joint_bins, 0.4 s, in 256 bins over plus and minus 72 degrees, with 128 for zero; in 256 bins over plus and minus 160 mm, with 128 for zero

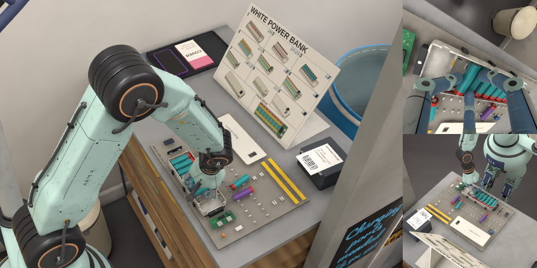R joints -3 21 124 32 30 -116, 380 92 46, 0 28 -96, -2 96 28, 31, tips 0 -22 147, 22 11 147, -22 11 147. Torso joints 275. Base. Camera 40 -531 1062, 32 59 -74, 88 -48 0

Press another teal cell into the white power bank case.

117 125 126 77 129 184 52 128 128 128 124 128 127 132 128 127 128 128 128 128
